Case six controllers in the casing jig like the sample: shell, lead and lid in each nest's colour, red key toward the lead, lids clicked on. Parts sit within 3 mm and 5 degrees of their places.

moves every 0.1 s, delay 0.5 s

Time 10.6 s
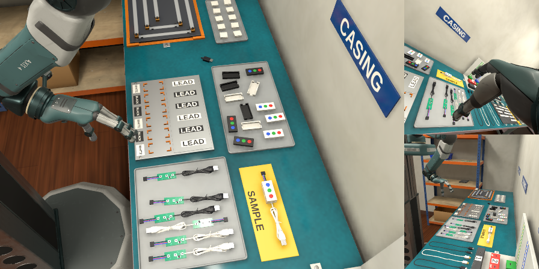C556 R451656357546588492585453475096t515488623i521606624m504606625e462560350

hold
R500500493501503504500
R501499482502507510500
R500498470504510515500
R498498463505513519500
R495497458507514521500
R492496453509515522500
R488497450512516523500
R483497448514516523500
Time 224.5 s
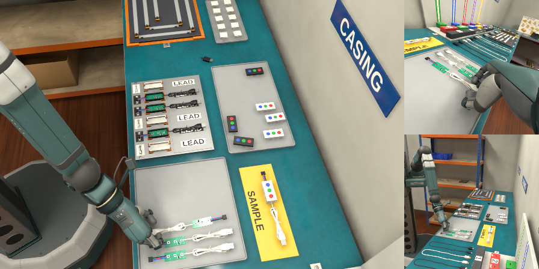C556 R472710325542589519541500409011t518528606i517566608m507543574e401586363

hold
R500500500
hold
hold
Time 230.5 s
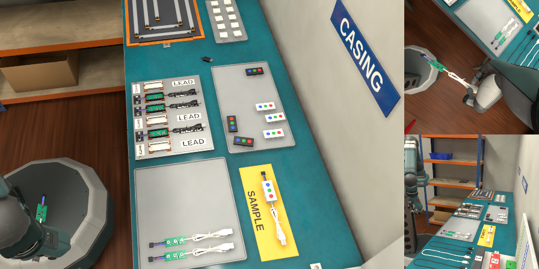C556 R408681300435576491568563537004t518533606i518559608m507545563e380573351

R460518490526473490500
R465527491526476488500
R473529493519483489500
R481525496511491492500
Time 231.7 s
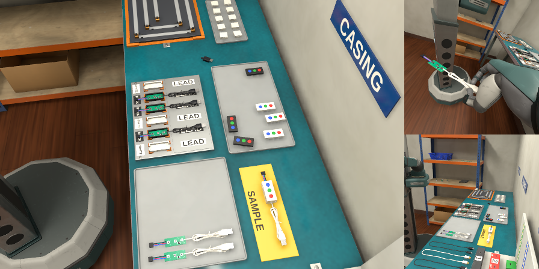C556 R372697289460592504515503599004t518533606i518559608m507545563e366602329

B517500510
Rm500500499 B526500515
B535501519
B543501524
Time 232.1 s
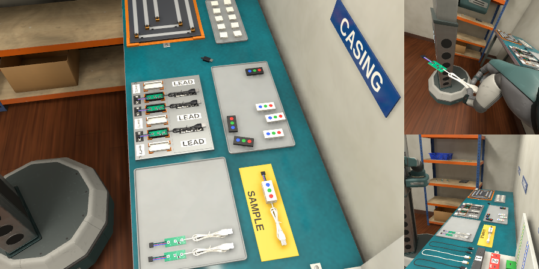C556 R372696290460592504515503599004t518533606i518560608m507544565e366602330

R502500502 B549501526
B555501529
B560502534
B565502537
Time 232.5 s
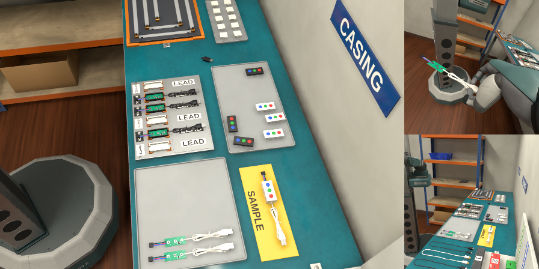C556 R388697300460592501510503599004t518533606i518560608m507544564e377602338

B568502538
B570503539
B570503541
B568503538
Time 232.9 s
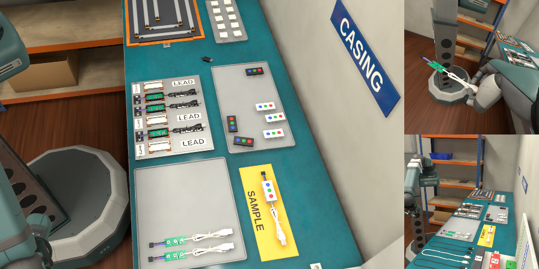C556 R413697319460592498502503600004t518533606i518560608m507544564e401602358

B567502536
B565502535
B560502534
B555502532
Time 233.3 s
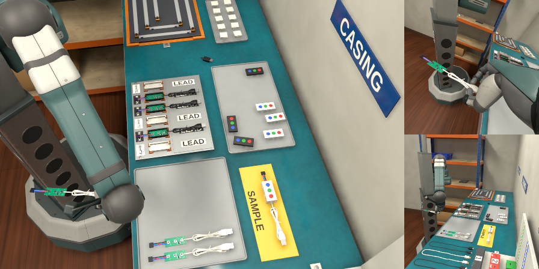C556 R445697349460591493489503599004t518533606i518560608m507544564e429602387

B548502527
B542501522
B534501517
R498500498 B526501514
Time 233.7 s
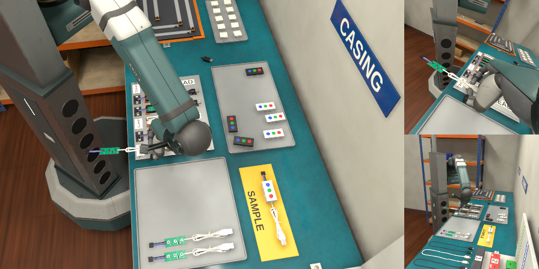C556 R472697381461591489479503598004t518533606i518560608m507544564e452602416

B517501510
B508500504
hold
hold
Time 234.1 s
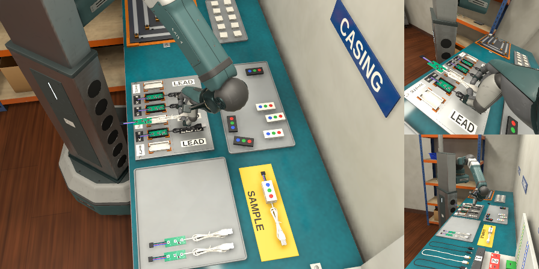C556 R487697403462591486472503596004t518533606i518560608m507544564e465602437

hold
hold
R502507502499500500500 B500500500
R504515503498500499500
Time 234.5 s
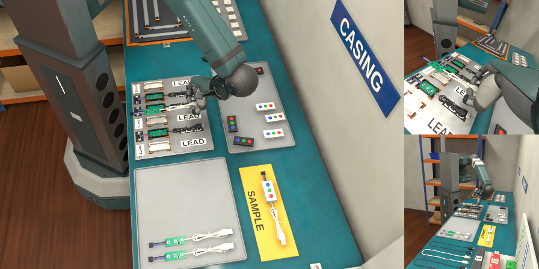C556 R491697409462592485470503595004t518533606i518560608m507544564e467602442

R505518503497500499500
R505515503497500499500
R503508502
hold
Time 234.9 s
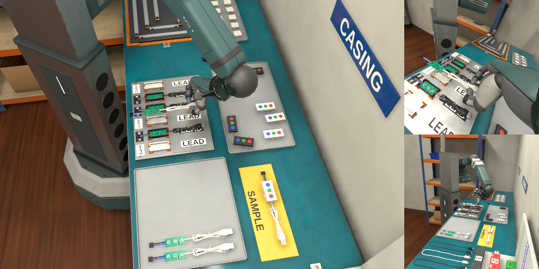C556 R491698409462591485470503595004t518533606i518560608m507544564e468602442

hold
hold
hold
hold
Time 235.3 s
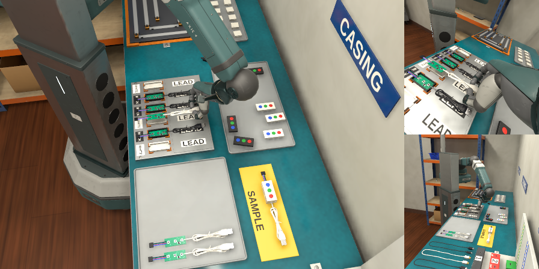C556 R493704410464591482470507595004t518533606i518560608m507544564e469605442

hold
R499504501
R499508502
R500507501
R500504500
R500504500
R500504500
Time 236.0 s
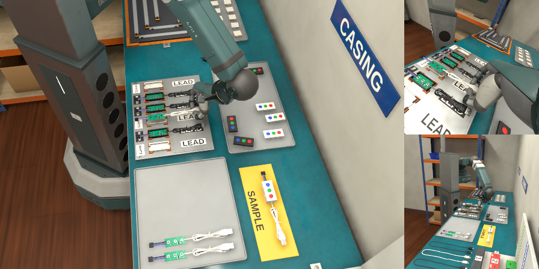C556 R493704410464591482470507595004t518533606i518560608m507544564e469606442

R500504500
R500504500
hold
hold
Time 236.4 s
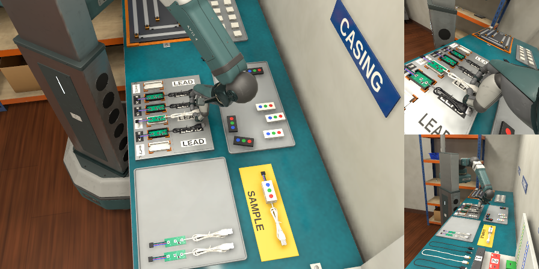C556 R492707410464591482470507595004t518533606i518560608m507544564e469607442

hold
hold
hold
hold
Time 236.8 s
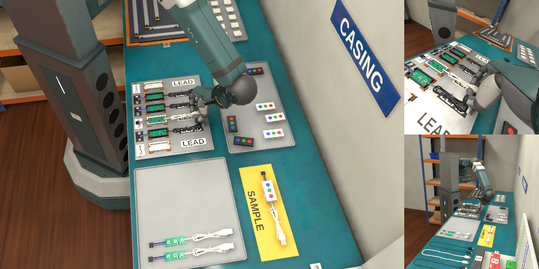C556 R493709410464591482470507595004t518533606i518560608m507544564e470609442

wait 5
Rt500501500i500498499
Rt500501500i500499500
Rt500498500i500502500
Rt500496500i500504500
Rt500494501i500505500
Rt500497500i500505500m500499503
Ri499503500m500500506
Rm500500506
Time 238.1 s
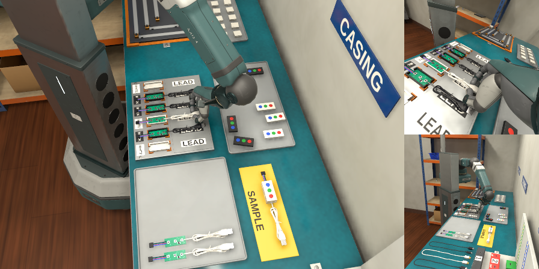C556 R493709410464591482470507595004t518533607i518560608m507544564e470609442

Rt499500500m500500506
Rm499500504
Rm499500503
R500497500
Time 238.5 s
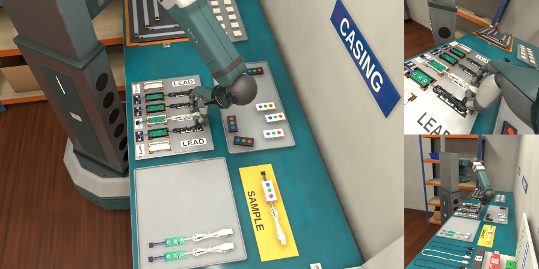C556 R493709410464591482470507595012t518528607i518565608m507544566e470609442

R500494500m500500501
R500489501
R500486501
R500484500
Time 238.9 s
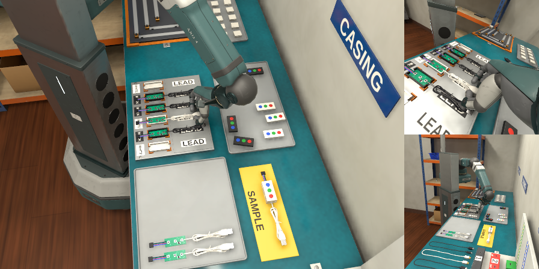C556 R493709410464591482470507595012t517528607i517566608m506544573e470609442

R493483502501501501500
R478482509503502503500
R465485515504503504500
R461491516505504504500
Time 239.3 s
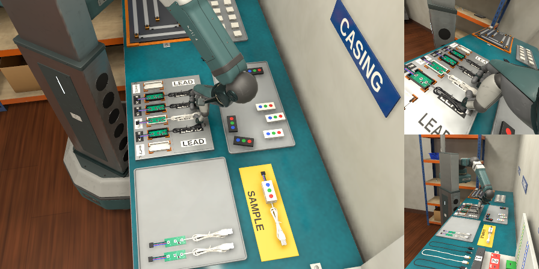C556 R493705410464591482470507595012t517528607i517566608m506543574e469605443

R468497513504503504500
R484500507
hold
hold
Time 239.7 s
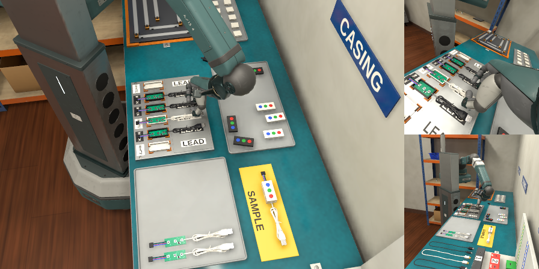C556 R486698413461591485472504596012t517528607i517566608m506543574e466595443

hold
B497500504
B491500513
R500500499500500500500 B484500525
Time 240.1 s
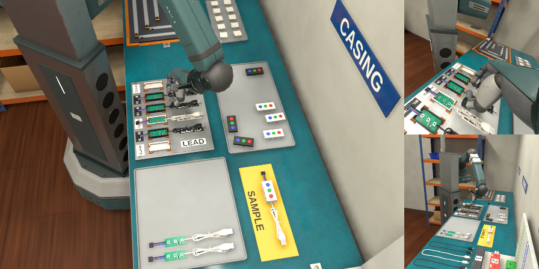C556 R476697417457590490475499597012t517528607i517566608m506543574e463590442

R500500499 B476499537
R500500500 B469499547
B464498555
R500500500 B459498562
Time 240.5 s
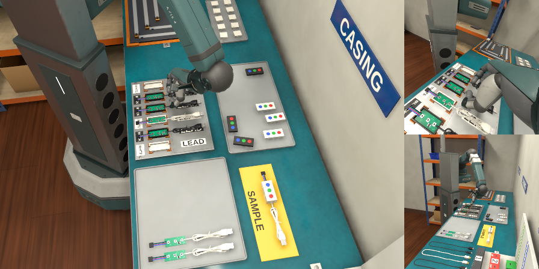C556 R476697417457590489473499596012t517528607i517566608m506543574e463591442

B455497568
B451497573
B448496577
B448496578
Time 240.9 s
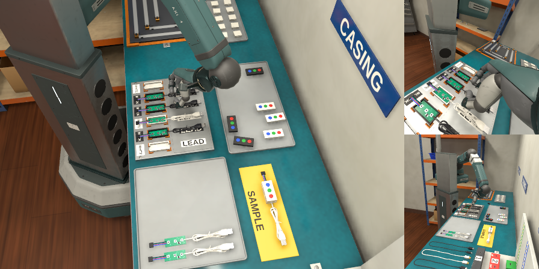C556 R479697416459590484461499592012t517528607i517566608m506543574e463591439

B448496579
B449496576
B451496572
B454497567
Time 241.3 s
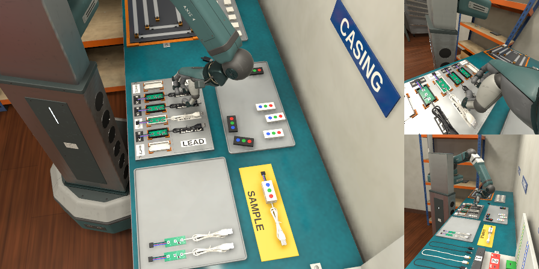C556 R485697416463590475442499581012t517528607i517566608m506543574e464591434

B459497559
B464498553
B470498544
B476498535
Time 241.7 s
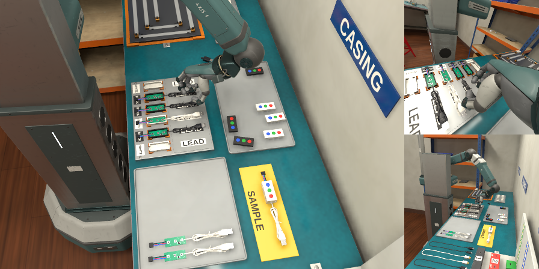C556 R491697417470590467424499565012t517528607i517566608m506543574e466591430

R500500500 B484499524
B491499511
R499500500 B496499501
B492499489
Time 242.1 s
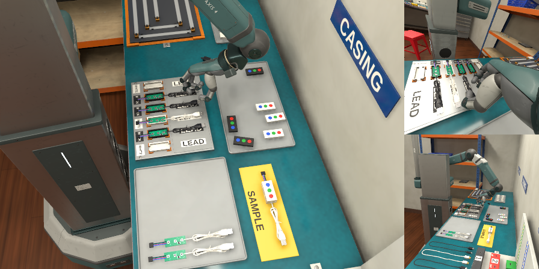C556 R495697418476590463415499552012t517528607i517566608m506543574e468591427

B484499474
R501500497 B474500457
B466501442
B460502431
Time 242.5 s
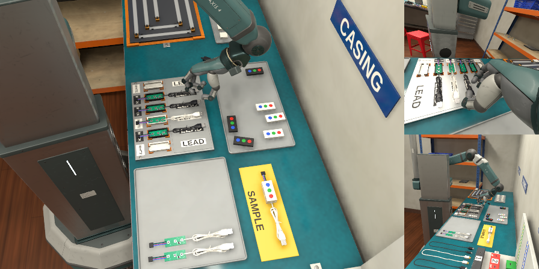C556 R496697417478590462413499548012t517528607i517566608m506543574e469591425

B457503425
B456503423
B456503426
B459503430
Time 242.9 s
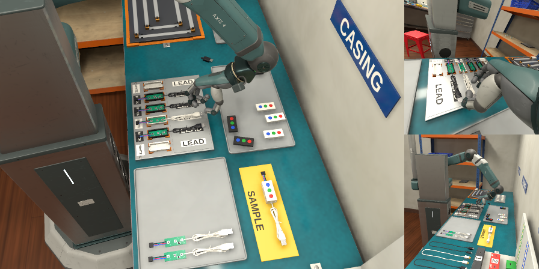C556 R499697397474590464418499557012t517528607i517566608m506543574e473591407

B464502439
B471502451
B479501464
B489501480
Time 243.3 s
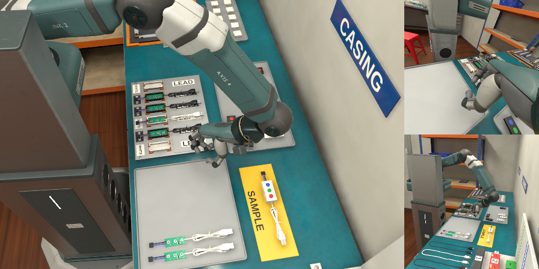C556 R498697356467590471432499574012t517528607i517566608m506543574e475591372

hold
R501500503
hold
hold
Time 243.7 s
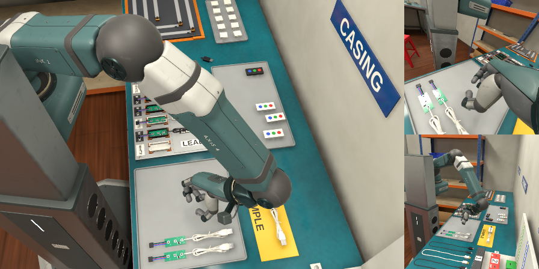C556 R492697328463590477444499583012t517528607i517566608m506543574e472591348

hold
hold
R510500498 B500500500
R521500495500499500500
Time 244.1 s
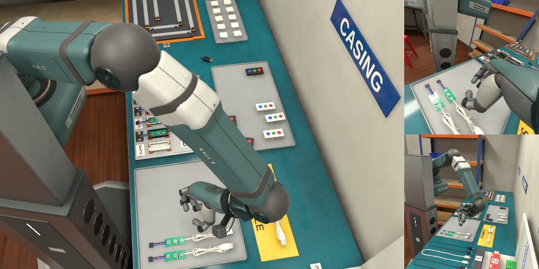C556 R492697327463590477445499583012t517528607i517566608m506543574e472591346

R530500494500498500500
R534500493500498500500
R532500494500498500500
R525500495
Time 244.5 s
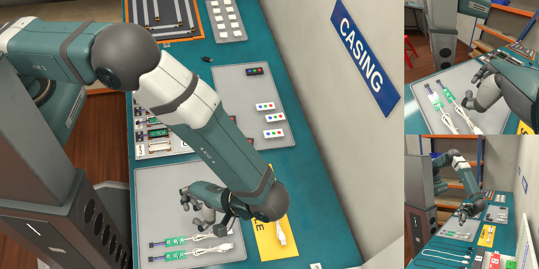C556 R494697327463590476445499583012t517528607i517566608m506543574e473592347

R514500498500499500500
hold
hold
hold
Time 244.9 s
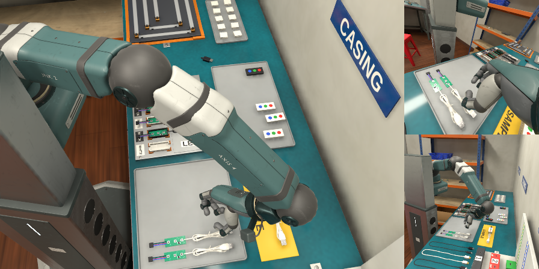C556 R507697324463590476442499582012t517528607i517566608m506543574e477605347

hold
hold
hold
R499511498
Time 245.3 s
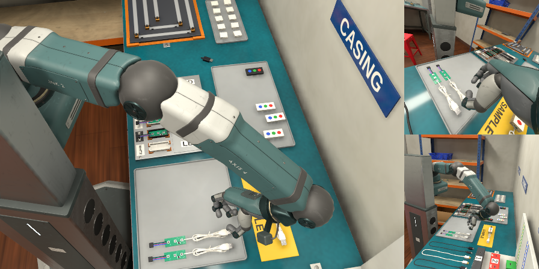C556 R511697323463590475442498581012t517528607i517566608m506543574e478610347

R498522496500501500500
R497527496
R497526497500501500500
R498519498
R500511499
R501505500
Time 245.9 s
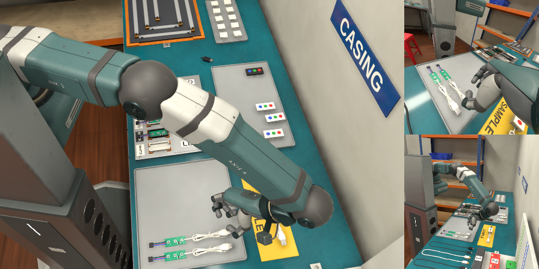C556 R511700323463590476442498581012t517528607i517566608m506543574e478613347

R500501501
R499500505
R498500509499500500500
R497501511498500500500
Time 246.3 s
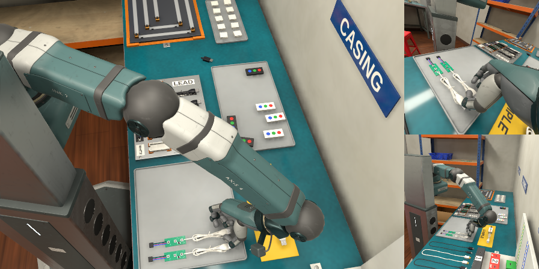C556 R510710322462590476443498582012t517528607i517566608m506543574e478621346

R497502510499499500500
R497503510499499501500
R497501509
R498499504
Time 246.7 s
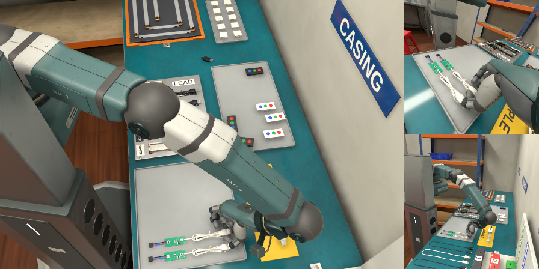C556 R509710323463589475443499582012t517528607i517566608m506543574e479619347

R500496499
R501491497
R500487498
R500486500
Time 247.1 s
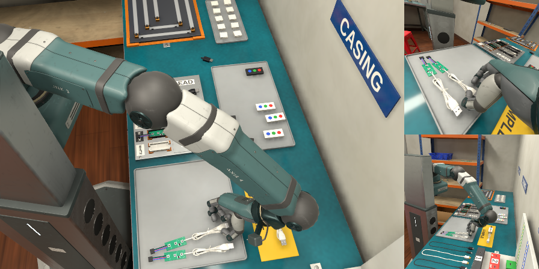C556 R508711328462589473442500581012t518528607i517566608m506543574e479616349

R500488500
R500493500
hold
hold
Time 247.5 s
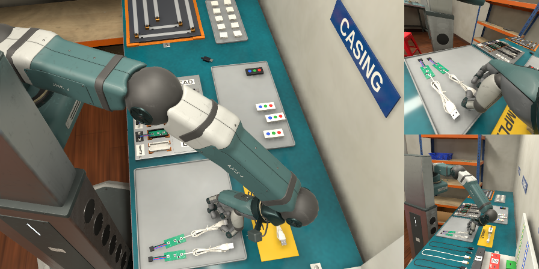C556 R508707327462589473442500582012t517528607i517566608m506543574e479613349

hold
hold
hold
hold
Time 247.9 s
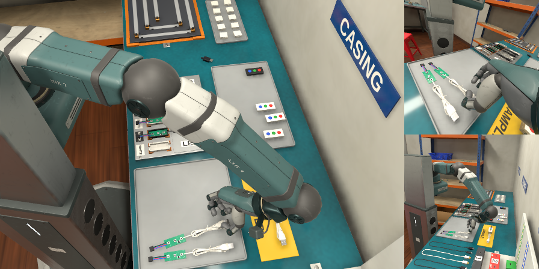C556 R508704327462589473442500582012t517528607i517566608m506543574e479610349

R500509498
R500518497500501500500
R500518498
R500514500
R500509500
R500505500
hold
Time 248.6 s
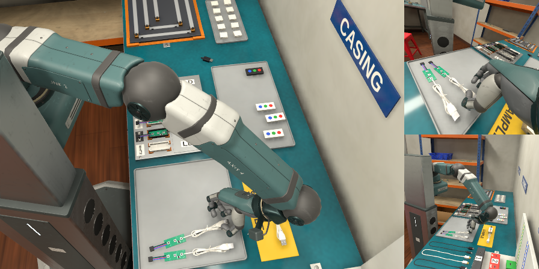C556 R508708327462589473443500582012t517528607i517566608m506543574e479614348

hold
Rt500505500i501495500
hold
hold
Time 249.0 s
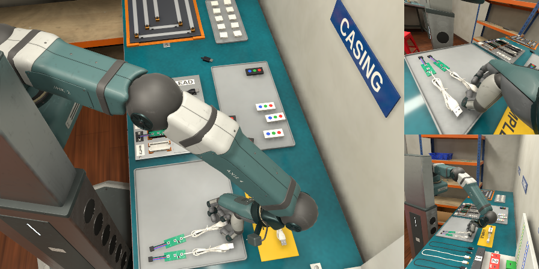C556 R508712326462589473443500582012t518528606i517566608m506543574e479618348

Ri500496500
hold
Rt500499500i500499500
Rt500502498i501496498m500500499
Rt500507497i501492496m500500497
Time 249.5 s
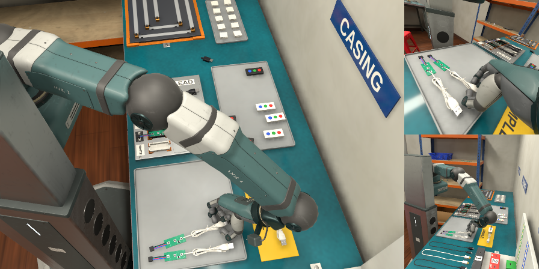C556 R509712326462589473443500582007t518531606i518562608m506543574e479618348

R500502500t501510496i502489495
Rm500500497
Rm500500497
Rt500510495m500500497
Rm500500497
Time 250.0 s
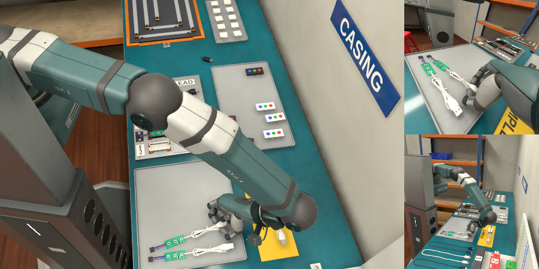C556 R508712327462589473443500582005t518532606i519560607m506543573e479618348

R500501500
R500499501m500500497
R500497501
R500494500t500507497i501491496m500500497
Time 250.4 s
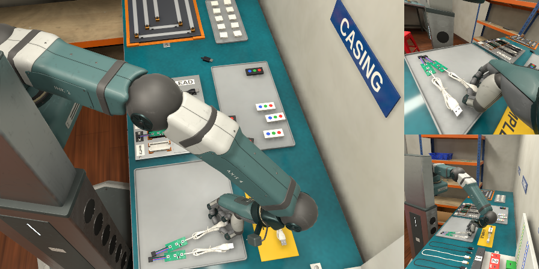C556 R508712327462589473443500582004t519533606i519559607m506544569e479618348

R499492500t500503498i500494497m500501498
R499490500t500502499i500496498
R500487500t500501499
R500488500m500500501
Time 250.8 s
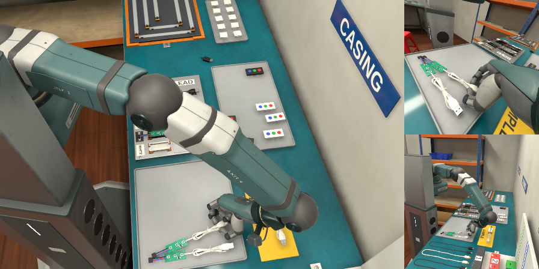C556 R508712327462589473443500582003t518533606i519560608m506544566e479618348

Ri501497498m500500502
Rt499500500m500500503
hold
Ri500497498
